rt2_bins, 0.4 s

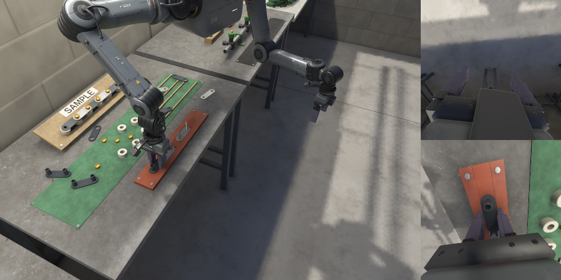R 228 -544 884, -1 -1 -100, -96 -26 2, 30. L 526 186 823, 0 0 -100, 0 -100 0, 94. Base. Camera 831 -975 1726, -45 54 -71, 76 65 2

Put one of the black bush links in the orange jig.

0 128 128 123 128 128 128 147 128 128 128 128 128 128 0 128 128 128
